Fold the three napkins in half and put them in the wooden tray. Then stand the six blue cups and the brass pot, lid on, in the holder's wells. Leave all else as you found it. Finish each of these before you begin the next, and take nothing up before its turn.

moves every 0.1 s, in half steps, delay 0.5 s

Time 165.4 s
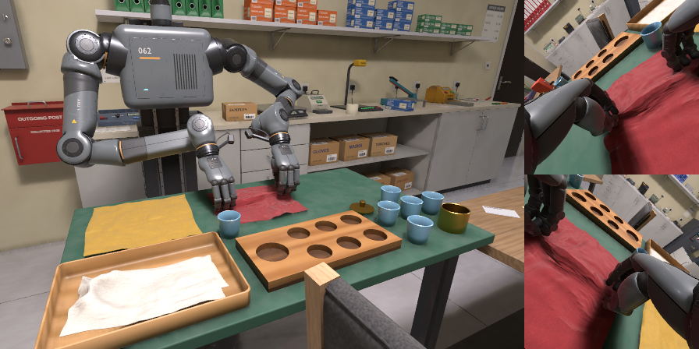C520 R471589447505600502546500411016t517532622i525565624m506565624r486562621e368555462 L511585464496600496463502593000t517457621i524443624m506444623r487446621e523523576

Rm500498500
Ri500499500r500499500
Rt499499501r500498500
Rt499497501i500501500
Rt500501500i500499500m500498500
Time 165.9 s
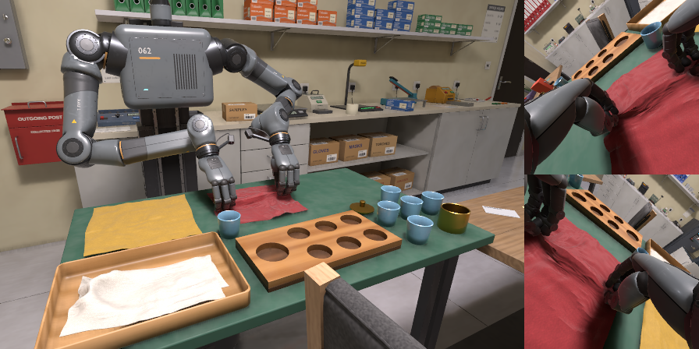C520 R471589447505600502546499411007t518539621i525560623m506564623r486560621e368555462 L511585464496600496463502593000t518457621i524443624m506444623r487446621e523523576

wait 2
Rr500499500
Rt500502500i500499500m500497500
Ri500498500
Rt500503500
Rm500497500r500499500
Rt500501500r500498500
Rt500498501
Rt499497501i500501500r500498500
Rt499496501
hold
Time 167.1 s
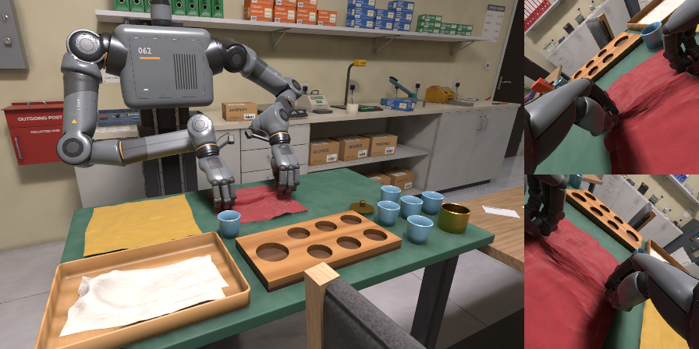C520 R471589447505600502546499411002t518542621i524558624m506562624r487557621e368555462 L511585464496600496463502593000t518457621i524443624m506444623r487446621e523523576

Rt500497501i500501501m500499500
Ri500501501
Rt500502500i500499500m500498500
Rt500503499
R497502503t500502500
Rt500499500r500499500
Rt500503499i500498499m500497499
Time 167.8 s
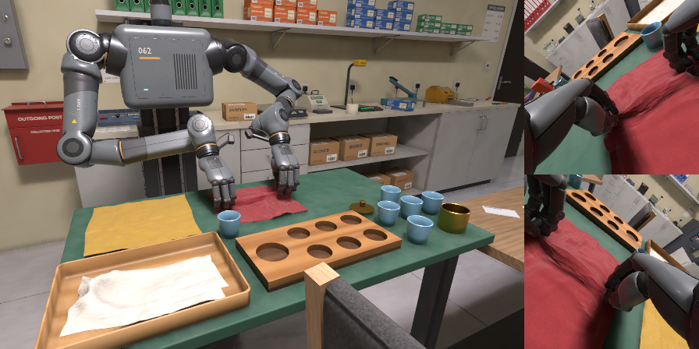C520 R471589447505600502546499411006t517538623i525559624m506561624r487555621e368555461 L511585464496600496463502593000t517457621i524443624m506444623r487446621e523523576

R499502503t501506498i500496499m500496499
hold
R499502503t501505498
Rm500497499
R499502503
hold
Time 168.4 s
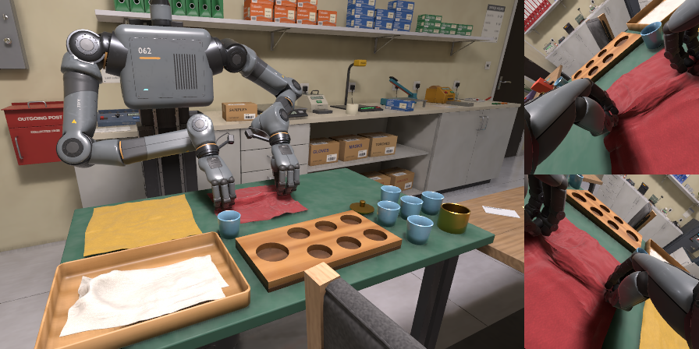C520 R471589448505600502546499411001t517540622i524557623m506560624r487554621e368555462 L511585464496600496463502593000t518457621i524443624m506444623r487446621e523523576

hold
R499502503
hold
R497502503
Ri500497499
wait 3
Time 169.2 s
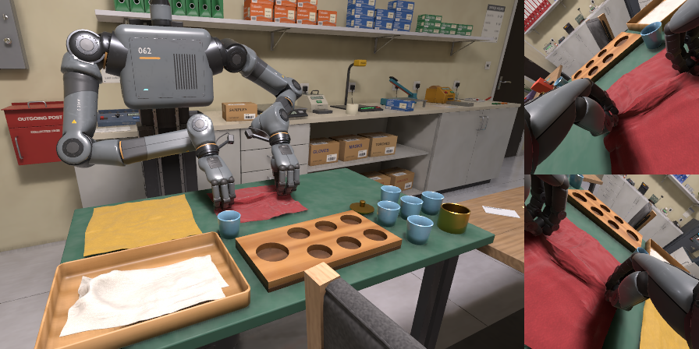C520 R471589448505600502546499411000t517541622i524556624m506559624r487554621e368555462 L511585464496600496463502593000t518457621i524443624m506444623r487446621e523523576

R500496500 L500496500
R499490498 L500494500
R501484497 L500490500
R501478497 L500486500503500501500
R500476496 L500484500
R502476495 L500484500
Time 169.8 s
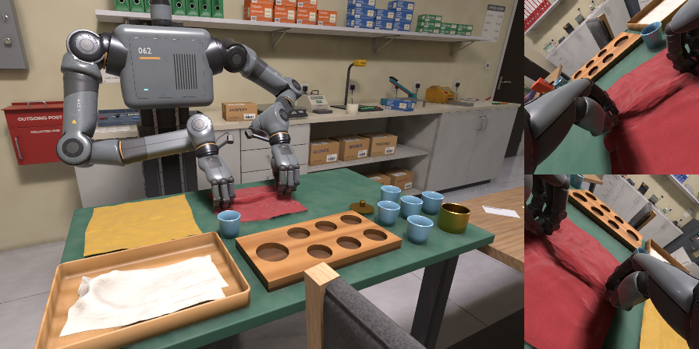C520 R471589449505600502546500411000t517541622i524556624m506559624r487554621e368555462 L511585464496600496463502593000t518457621i524443624m506444623r487446621e523523576

R502476495 L500486500
R500476496 L500488500
R501480497 L500488500
R502488499501502502500 L500492500502500499500
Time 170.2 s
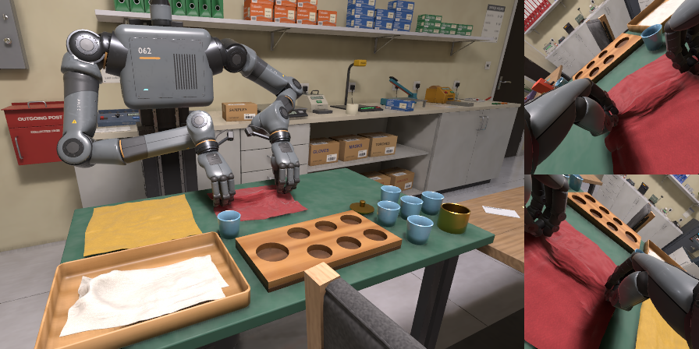C520 R471585448505600502546500411000t518541621i524556624m506557624r487554621e369555462 L511582464495600497463501593000t518457621i524443624m506444623r487446621e525521575

R502494499 L500496500
R500498500500500500500
hold
hold
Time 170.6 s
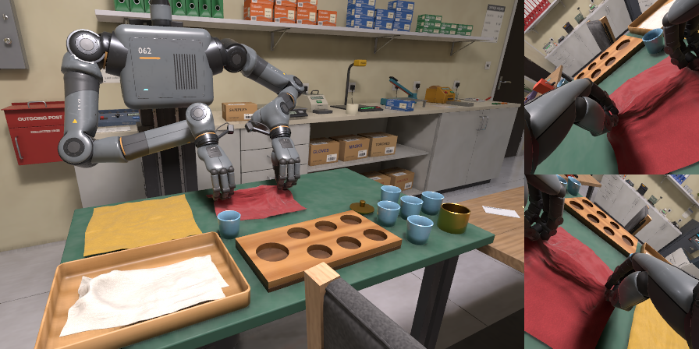C520 R471580447505600502546500411000t518541621i524556624m506557624r487554621e370555461 L511579464495600498463500593000t518457621i524443624m506444623r487446621e525519576

hold
hold
R501488497 L500488500
R502472495 L501472497
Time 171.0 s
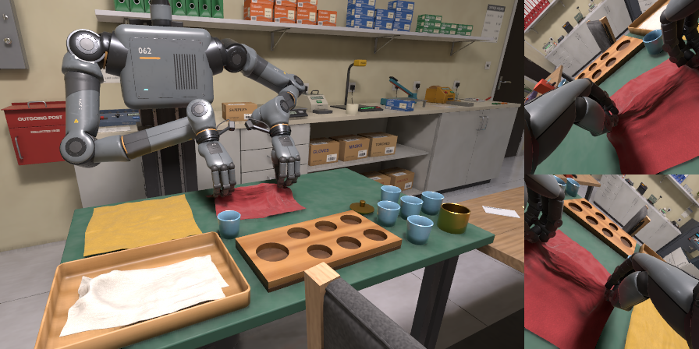C520 R471579447504600502546500411000t518541621i524556624m506557624r487554621e371555461 L511579464495600498463500593000t517457621i524443624m506444623r487446621e526519575

R503456492 L502458495
R504448490e518490482 L503448492501502502500
R504448488 L504448490
R503452486 L505452487500500500500e507496491
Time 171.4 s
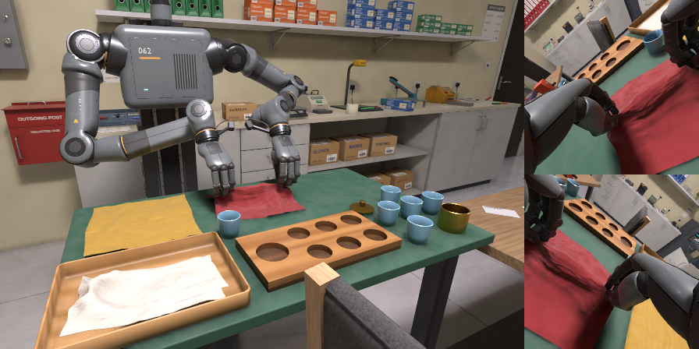C520 R472578447504600502546500411000t518541621i524556624m506557624r487554621e371555461 L511578464495600498463500593000t517457621i524443624m506444623r487446621e526519575

R505456485500498500500 L505456485e468576496
R505460485 L505460487e422646484
R503460486 L506462489e413644467
R501462487 L504464490499500498500e434596456
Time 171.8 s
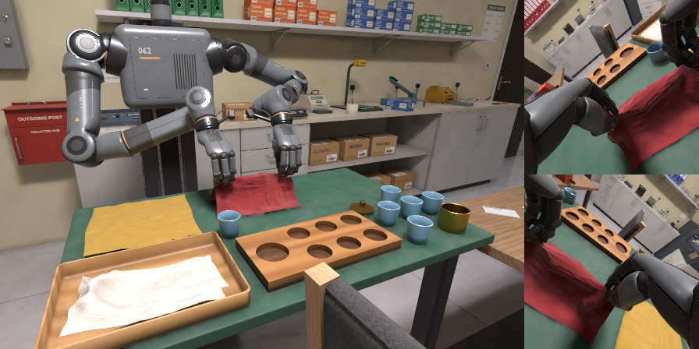C520 R472567445505600502546500411000t518541621i524556624m506557624r487554621e375553458 L512567462495600498464499593000t518457621i524443624m506444623r487446621e529513574

R502456480e516482476 L504456483e472552449
R505442470497500499500e517468456 L506442472499500498500
R505438464e517466458 L506438461497498499500
R503446460497500499500e516474470 L504446457497498499500
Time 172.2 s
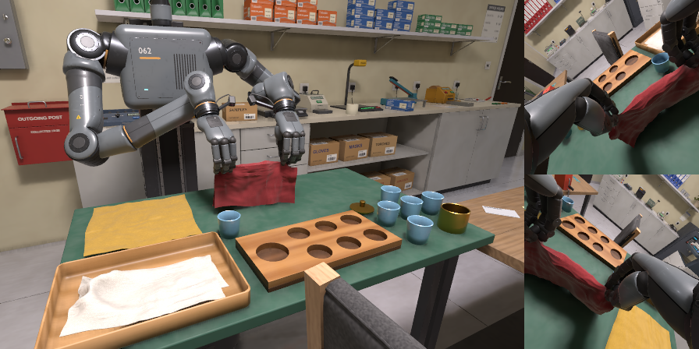C520 R473558441505600502546500411000t518541621i524556624m506557623r487554621e379551455 L513558459494600498464500593000t518457621i524443624m506444623r487446621e517536569

R500462459495500498500 L500462459497500499500
R498480458 L498478458495500498500
R494490455497500497500 L494490455495500498500
R490496450497500497500 L491498452495500498500
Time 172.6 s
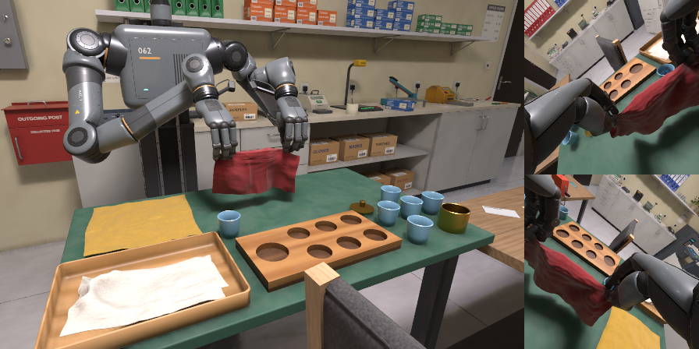C520 R474546435505600501546499411000t518542621i524556624m506557623r487554621e383545448 L514546453495600497464501593000t518457621i524443624m506444623r487446621e516542557

R485498448495500498500 L485498448
R479498444 L479498444496500500500
R474498442497500497500 L475498443495500498500
R469500441495500498500 L471498440495500498500
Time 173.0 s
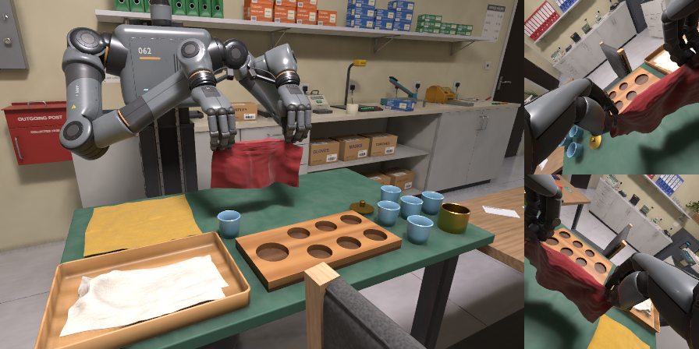C520 R474541426507600499546496411000t518542621i524556624m506557623r487554621e383542444 L513541444496600494464504593000t518457621i524443624m506444623r487446621e520541545

R467498440495502498500 L469498439493500499500
R465498436494502496500e459492489 L467498436493500499500
R465498435494500496500e459492491 L465498435495500498500
R464498433495500498500e470502501 L463498435495500498500
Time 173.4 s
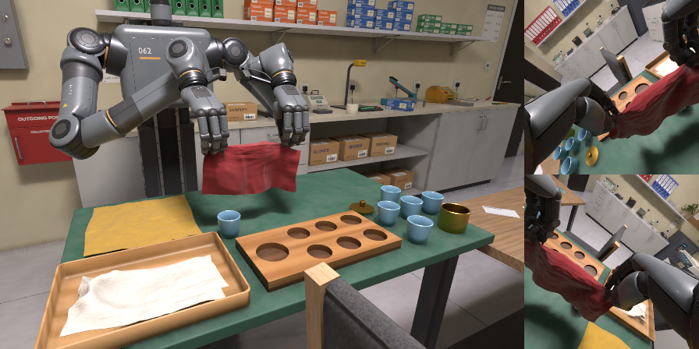C520 R470540413508600496546492412000t518542621i524556624m506557623r487554621e377541442 L509540431498600491464507593000t518457621i524443624m506444623r487446621e521541534

R464498433495500498500e476502504 L463500435493500499500
R464500433495500498500 L465500435493500499500
R465500435494500496500 L466500434493500499500
R465500435494500496500 L466500434493500499500
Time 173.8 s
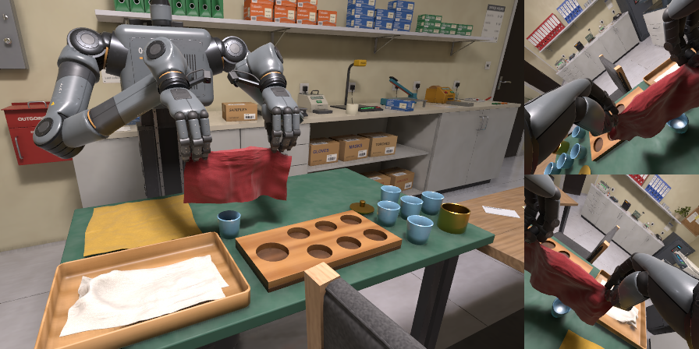C520 R462540399510599492546488412000t518542621i524556624m506557623r487554621e369540440 L502540417499599487464511593000t518457621i524443624m506444623r487446621e519540521

R467500436494500496500 L469498435492500497500
R471498434494500496500 L472498438492500497500
R474500437495500498500 L475502439493500499500
R476502441493502499500 L478504440493500499500
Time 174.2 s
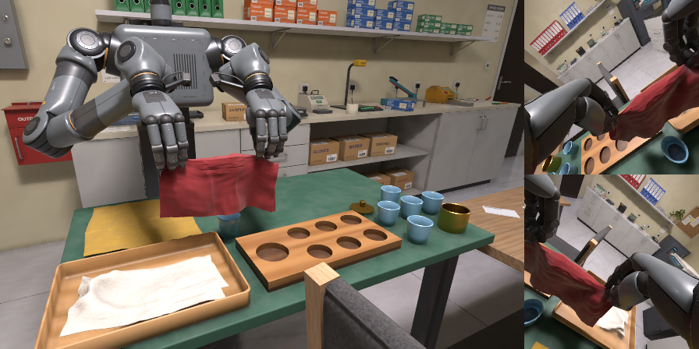C520 R455540384512599488545484412000t518542621i524556624m506557623r487554621e363540440 L494540402501599483464516592000t518457621i524443624m506444623r487446621e514538508

R478506440492502497500 L479506439495500498500
R479510439494500496500 L479510439495500498500
R479514437494500496500 L479514439493500499500
R479514439492500497500 L482518440493500499500
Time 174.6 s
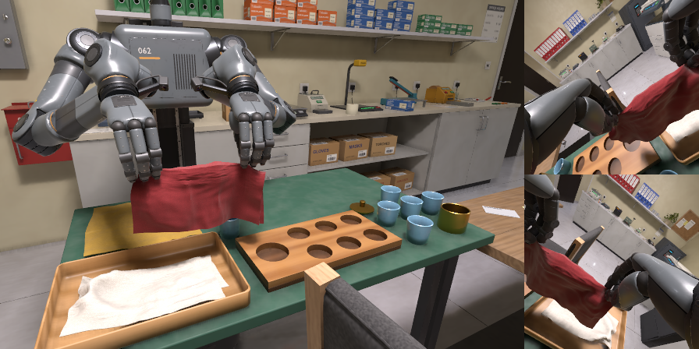C520 R448540370514598484545479413000t518542621i524556624m506557623r487554621e359537438 L487540388503598478464521591000t518457621i524443624m506444623r487446621e509535498

R479518439492500497500 L482520440492500497500
R481520438494500496500 L483520438490500497500
R482520440494500496500 L482520440491500499500e477472466
R484518444494500496500 L484520446493500499500e485464467
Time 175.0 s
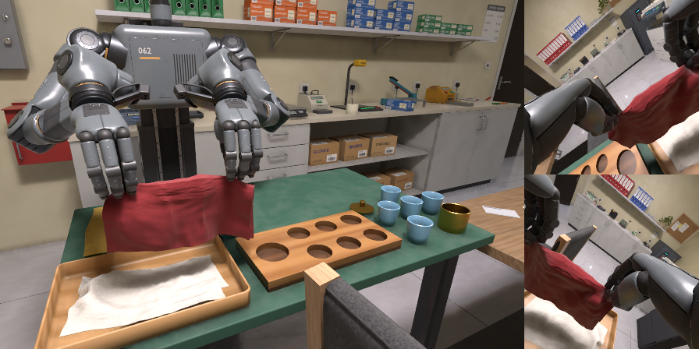C520 R443542356517597480544474414000t518542621i524556624m506557623r487554621e358536437 L482542374504597475465525590000t518457621i524443624m506444623r487446621e503532489

R486516454495502498500 L489518453e478470472
R490512465495502498500 L492514464496500500500e476482479
R494508479 L495510478496500500500
hold
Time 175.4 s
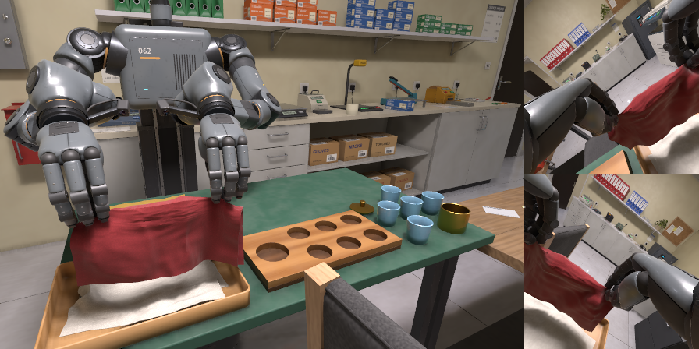C520 R439547342519595476544469416000t518542621i524556624m506557623r487554621e359534435 L478546360506595470465531589000t518457621i524443624m506444623r487446621e496527481

hold
hold
R500500500
hold
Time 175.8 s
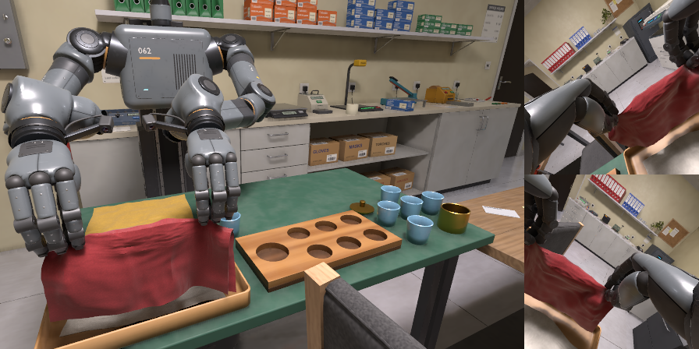C520 R437550334520594473543466416000t518542621i524556624m506557623r487554621e360532434 L476549352508594467466534588000t518457621i524443624m506444623r487446621e492522476

hold
hold
hold
hold
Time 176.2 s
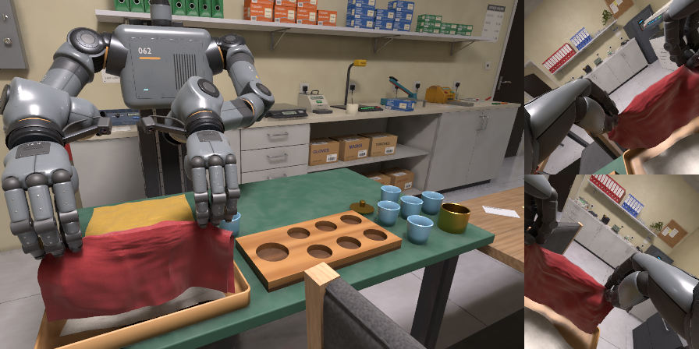C520 R437550334520594472543466416000t518542621i524556624m506557623r487554621e360532434 L476549352507594466466534588000t518457621i524443624m506444623r487446621e491522476

hold
hold
hold
hold
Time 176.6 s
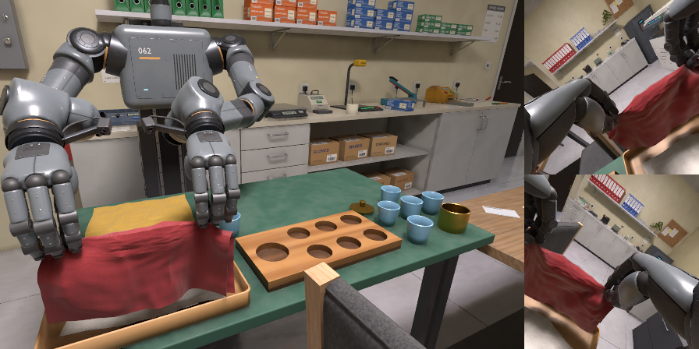C520 R437550334520594472543466416000t518542621i524556624m506557623r487554621e360532434 L476549352507594466466534588000t518457621i524443624m506444623r487446621e491522476

hold
hold
hold
hold
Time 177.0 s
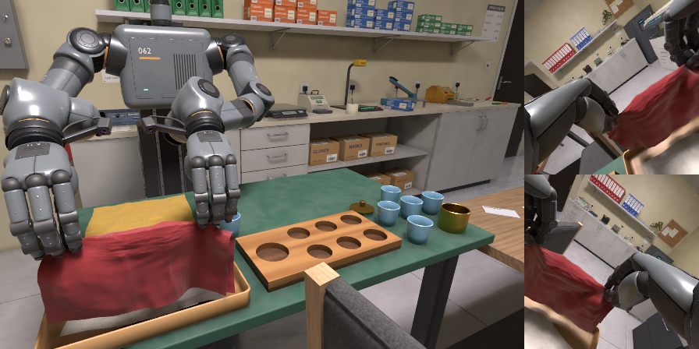C520 R437550334520594472543466416000t518542621i524556624m506557623r487554621e360532434 L476549352507594466466534588000t518457621i524443624m506444623r487446621e492522476

hold
R500508500 L500504500
R502518499 L501512502
R501528497 L499518503
R501532497 L500522504
R500534500498500501500 L500524506
R500532500 L499524507
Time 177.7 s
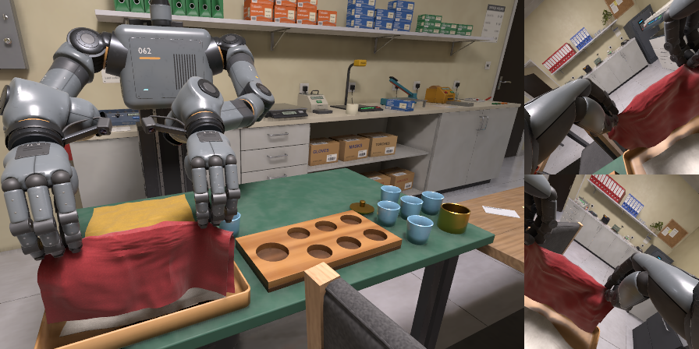C520 R437550334520594472543466416000t518542621i524556624m506557623r487554621e360533434 L476550352507594466466534588000t518457621i524443624m506444623r487446621e491522476

R499528503 L496524510
R497524508 L495522513
R490520519 L493520520
R486514529 L491520525
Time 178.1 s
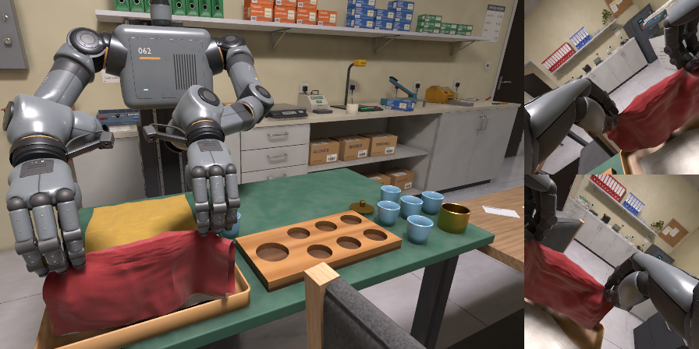C520 R437557333520594472543466417000t518542621i524556624m506557623r487554621e361535435 L476554353507594466466534588000t518457621i524443624m506444623r487446621e491524477

R483514533 L488518529
R482516535e468514522 L487518531
R483516533 L486520529
R486518529 L489522526
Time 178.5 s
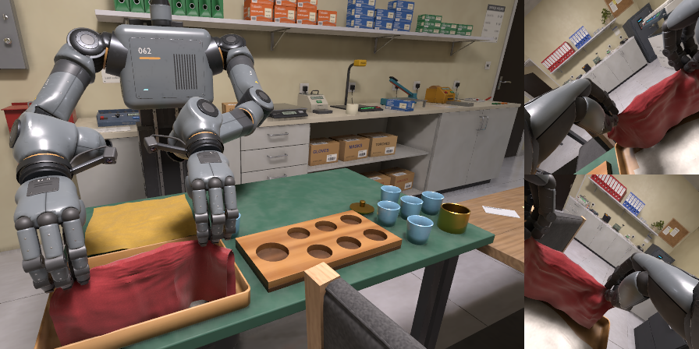C520 R437563335520594472543466417000t518542621i524556624m506557623r487554621e360537438 L475559355507594466466534588000t518457621i524443624m506444623r487446621e492528480

R487520527 L489524526
R487520527 L489524526
R487520527 L489524526e507514517
R487522527 L489524526e507512517
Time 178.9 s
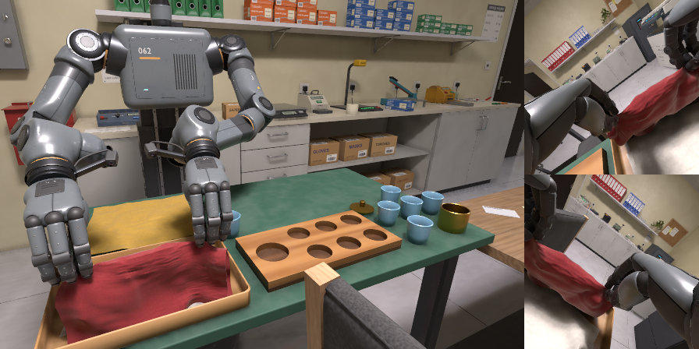C520 R433566343520594471543465417000t518542621i524556624m506557623r487554621e354541443 L472564362507594466466534587000t518457621i524443624m506444623r487446621e493533484

R487522527 L488524524e505514517
R487520527 L490526523
R487522527 L490524523
R489522526 L488524524
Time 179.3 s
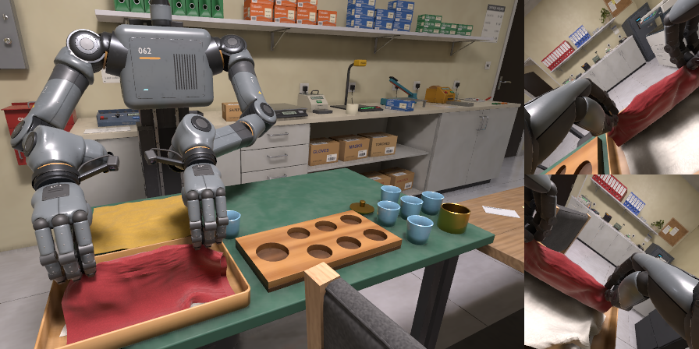C520 R430570349520594471543465417000t518542621i524556624m506557623r487554621e350544448 L469569367507594466466534587000t518457621i524443624m506444623r487446621e494537489

R486524525 L489526526
R488522524 L490526523
R488522524 L491524521
R489520522 L492522518
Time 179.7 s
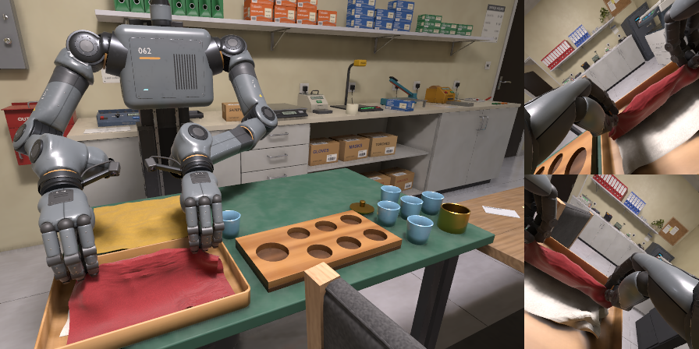C520 R427575355520594471543465417000t518542621i524556624m506557623r487554621e347547454 L467574373507594466466534587000t518457621i524443624m506444623r487446621e495540493

R492516516 L493520516
R495512513 L496514512
L499506507
hold
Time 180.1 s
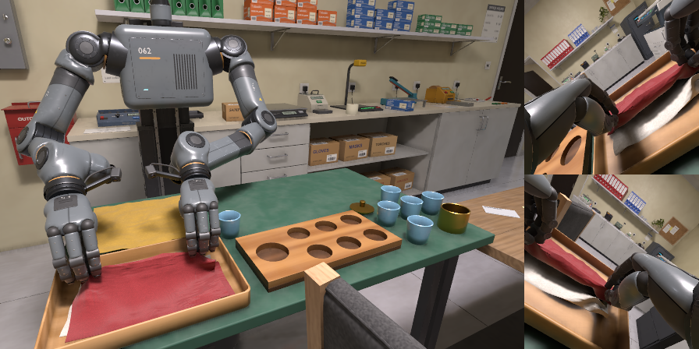C520 R425580360520594472543465417000t518542621i524556624m506557623r487554621e344549460 L465580378507594466466534587000t517457621i524443624m506444623r487446621e495543497

L500500500
hold
R498500501
R497504503 L498502505
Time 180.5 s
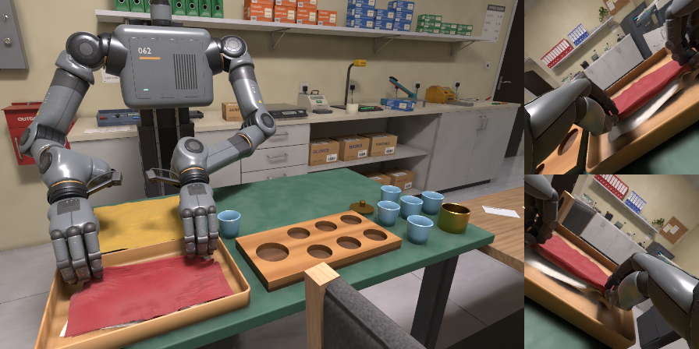C520 R424583363520594472543466417000t518542621i524556624m506557623r487554621e343550463 L463583380507594466466534587000t517457621i524443624m506444623r487446621e494545499

R496506506 L496504510
R498504505502498499500 L499504507
hold
R500498500500500500500 L500500500
hold
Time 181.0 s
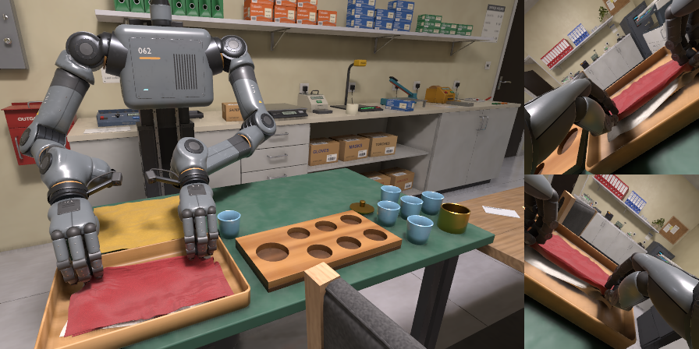C520 R423583363520594472543466417000t518542621i524556624m506557623r487554621e343550463 L463583381507594466466534588000t518457621i524443624m506444623r487446621e494545499

hold
Rt500504499
Rt500501500i500499500m500501500r500502500 Lt500500501i500501499m500499500r500498500
Rt500495502i500503501m500503501r500505500 Lt500506502i500498501m500496501r500495500
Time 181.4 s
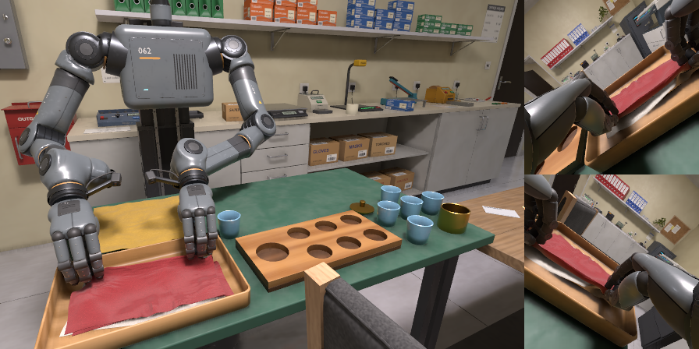C520 R423583364521594472544466417000t518542621i524556624m506557623r487554621e342550463 L463584382507594466466534588000t517457621i524443624m506444623r487446621e494546500

Rt499491502i500504501m500504501r499507500 Lt499510502i500496501m500495501r499493500
R500500500i500504501
hold
Rt500497500i500503500m500502500r500502500 Lt500504500i500497500m500497500r500497500
Rt500497500i500503500m500503500r500503500 Lt500503500i500497500m500497500r500497500
Rt500497500
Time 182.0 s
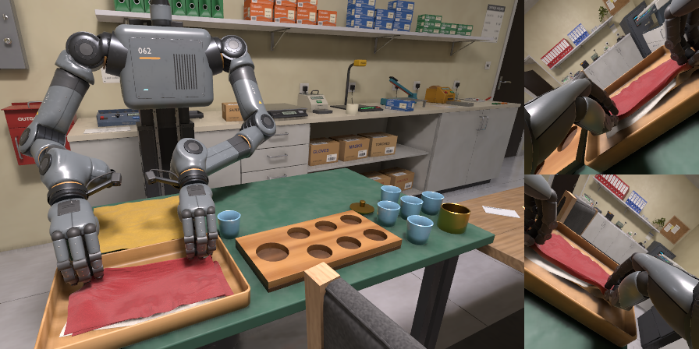C520 R423583364520594472544466417004t517538623i525558624m506559624r486558621e342550463 L463584382507594466466534588004t517462623i525441624m506441624r486442621e494546500

hold
Rt500497500i500502500m500502500r500502500 Lt500503500i500497500m500497500r500497500
Rt500497500i500503500m500502500r500503500
Rm500502500
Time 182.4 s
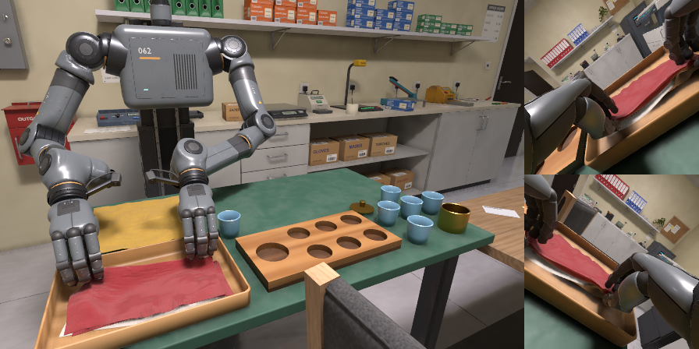C520 R423583364520594472544466417014t517532623i525562625m506562624r486562621e342550463 L463584382507594466466534588014t517469623i525438624m506438624r486438621e494546500

hold
hold
hold
R499484503t500496500i500504500m500504500r500504500 L501482502t500504500i500496500m500496500r500496500
R499466503 L499464503
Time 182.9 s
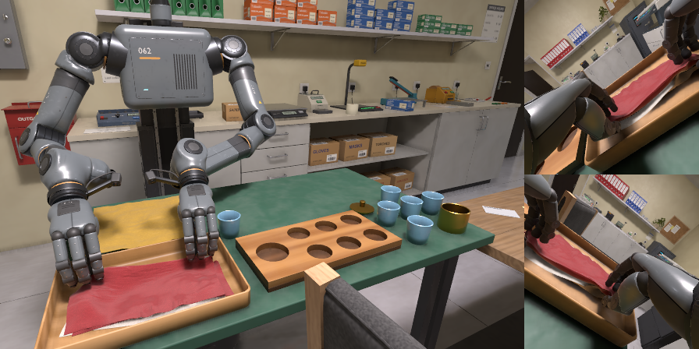C520 R423583364520594472544466417020t516528624i525565625m506565624r486566621e342550463 L463584382507594466466534588020t516472623i525434624m506434624r486434621e494546500

R497452508 L497452508501500497500e512492497
R494446518 L494446518502500499500t500503500i500498500m500498500r500497500e514492498
R486446534505500502500t501494500i501506500m500506500r499506500 L487444536505500502500t501508500i501493500m500493500r499493500e514498507
R479448550510500504500t501492500i501508500m500508500r499507500 L481448553510498504500i501493500m500492500r499492500
R473456567514500507500 L478456567515498505500m500494500
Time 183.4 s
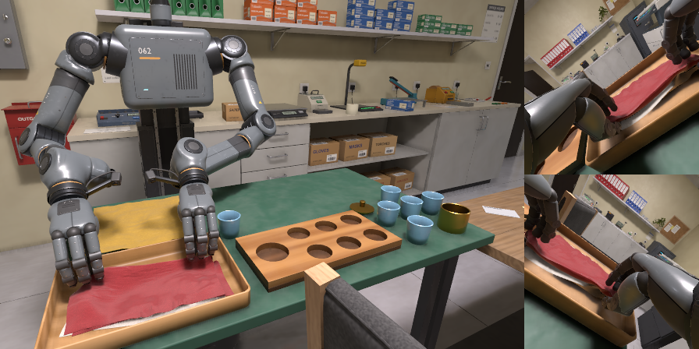C520 R423581364521594472544466417025t516526624i525568625m506568624r486568621e341550463 L463581382507594466466534587025t516474623i525432625m506432624r486432621e495545500

R470468575516500508500t500499500i500501500m500501500r500500499 L473466576518500506500i500499500m500499500r500499500
R470482575516500508500t500496500i500504500m500504500r500504500 L471482577518500506500t500506500i500495500m500495500r500495500
R470496575514500507500t500494500i501506500m500506500r499506500 L472496574515500505500t500507500i501494500m500494500r499494500e500514526
R470508575514500507500 L470508575515500505500e501516528
